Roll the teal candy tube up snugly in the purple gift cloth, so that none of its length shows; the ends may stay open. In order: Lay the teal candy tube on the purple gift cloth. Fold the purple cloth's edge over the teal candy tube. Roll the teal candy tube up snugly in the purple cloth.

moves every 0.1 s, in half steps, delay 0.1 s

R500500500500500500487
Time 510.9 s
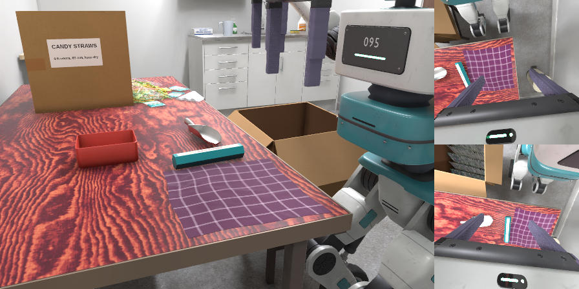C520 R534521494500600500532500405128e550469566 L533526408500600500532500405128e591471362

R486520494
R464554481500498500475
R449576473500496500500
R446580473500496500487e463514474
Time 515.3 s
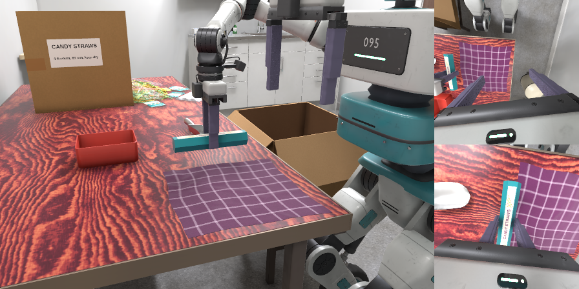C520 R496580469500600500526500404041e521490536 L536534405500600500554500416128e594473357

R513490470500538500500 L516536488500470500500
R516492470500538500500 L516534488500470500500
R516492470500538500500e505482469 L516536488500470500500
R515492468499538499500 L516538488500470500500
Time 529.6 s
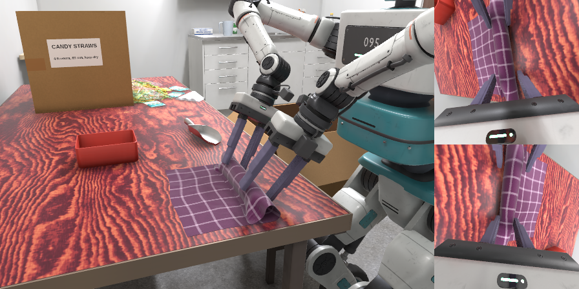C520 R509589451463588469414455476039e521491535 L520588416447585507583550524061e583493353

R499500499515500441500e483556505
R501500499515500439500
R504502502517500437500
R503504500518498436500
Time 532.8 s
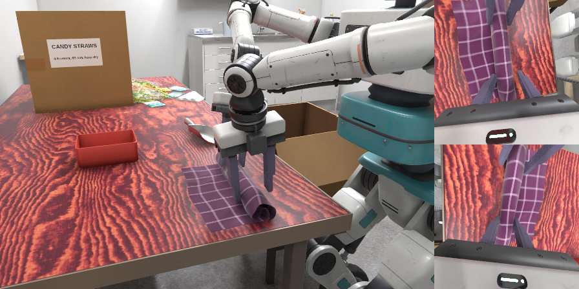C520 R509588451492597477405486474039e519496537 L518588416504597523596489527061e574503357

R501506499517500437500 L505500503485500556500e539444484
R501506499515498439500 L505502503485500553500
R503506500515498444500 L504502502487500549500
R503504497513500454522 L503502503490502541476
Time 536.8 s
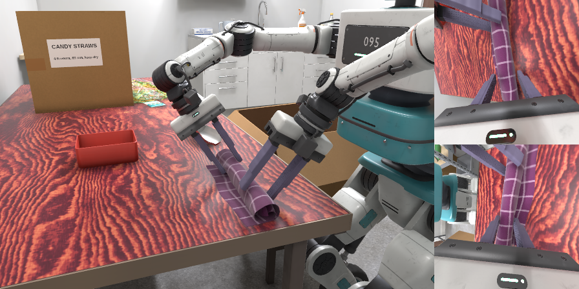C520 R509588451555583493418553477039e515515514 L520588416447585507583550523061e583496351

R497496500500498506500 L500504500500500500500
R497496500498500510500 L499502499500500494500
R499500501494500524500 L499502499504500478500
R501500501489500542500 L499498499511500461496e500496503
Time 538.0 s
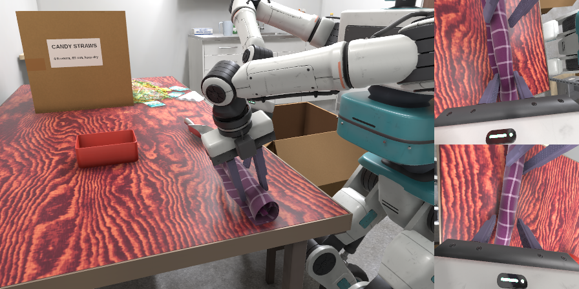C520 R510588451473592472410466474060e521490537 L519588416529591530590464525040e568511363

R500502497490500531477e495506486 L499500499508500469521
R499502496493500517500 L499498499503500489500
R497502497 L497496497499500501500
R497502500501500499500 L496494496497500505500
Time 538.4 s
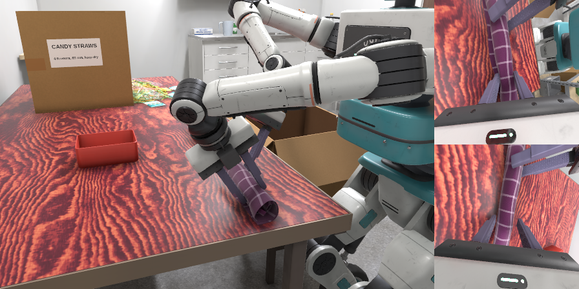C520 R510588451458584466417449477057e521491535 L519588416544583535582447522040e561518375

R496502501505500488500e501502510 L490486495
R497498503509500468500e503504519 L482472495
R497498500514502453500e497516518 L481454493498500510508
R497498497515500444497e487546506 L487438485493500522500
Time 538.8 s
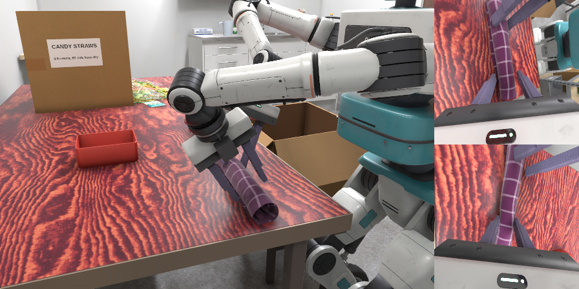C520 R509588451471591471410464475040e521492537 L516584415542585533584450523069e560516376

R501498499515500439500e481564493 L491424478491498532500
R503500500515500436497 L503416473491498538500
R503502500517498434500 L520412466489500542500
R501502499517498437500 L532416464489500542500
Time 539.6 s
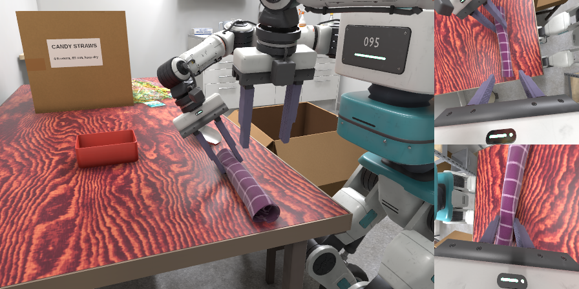C520 R509588451554584494417551477040e515515517 L522554404495598521596499527069e588491350

R497500503500500500500
R497500503
hold
hold
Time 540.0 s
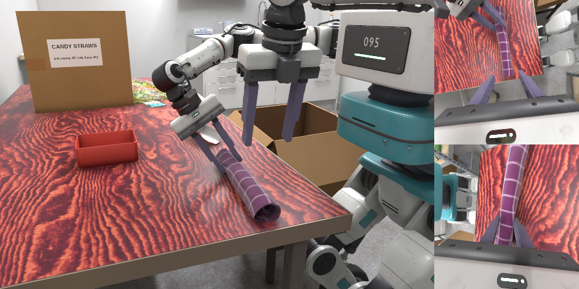C520 R509588451556583494418553477040e515517514 L523554404494598521596500527069e590490349

R499500501500502503521
R497498500
R497496500498500504500
R496492498498500504500
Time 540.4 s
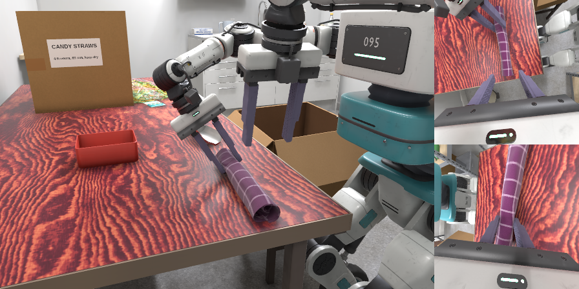C520 R509588451554584493417552477043e515516515 L523554404494598521596500527069e590490349

R489482497500500503500
R483468496500500503508
R479444500496500514500
R478422509493500528500
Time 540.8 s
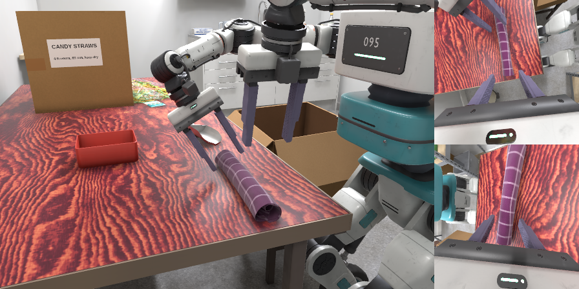C520 R506583450551585493416549477069e515514514 L523554404494598521596500527069e590490349

R485406522489500539500
R495404537488500543500
R504414547488500543500
R514430549491500538500e539442599
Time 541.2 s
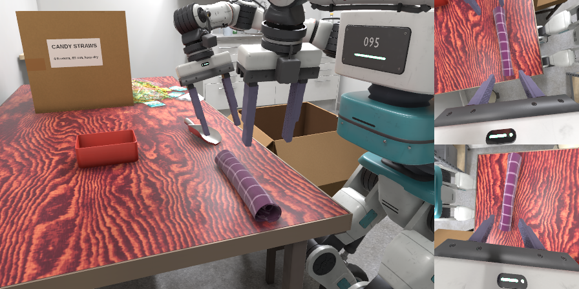C520 R503563456524596484405519474069e518498531 L523554404494598521596500527069e590490349

R515454538494498527500
R511476525496498517500
R505492512
hold
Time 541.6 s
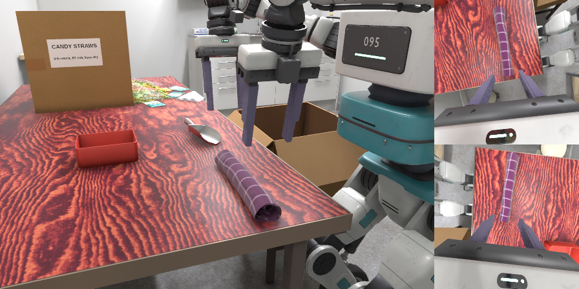C520 R506554463505598479404499473069e524490548 L523554404494598521596500527069e590490349

R500500500501500499500
hold
hold
hold
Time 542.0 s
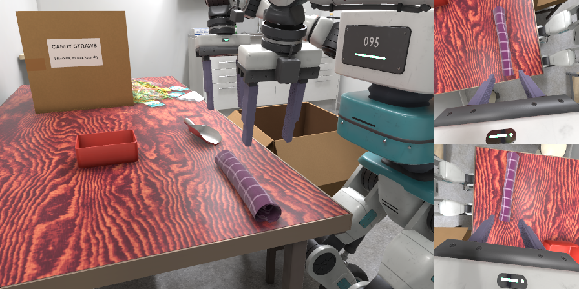C520 R505554463505598480404500473069e525490548 L523554404494598521596500527069e590490349

hold
hold
hold
hold
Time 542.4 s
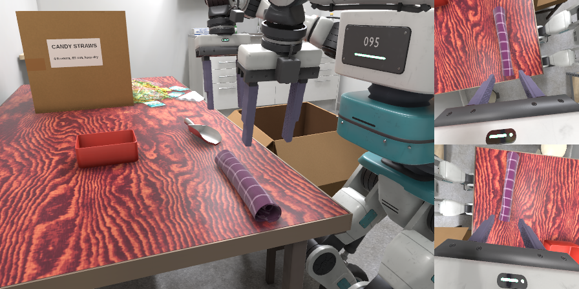C520 R506554463506598480404500473069e525490548 L523554404494598521596500527069e590490349

hold
hold
hold
hold
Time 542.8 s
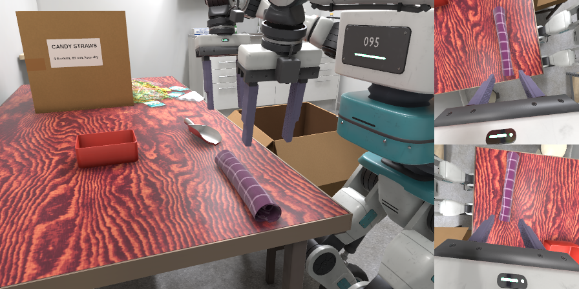C520 R506554463506598480404500473069e525490548 L523554404494598521596500527069e590490349

done
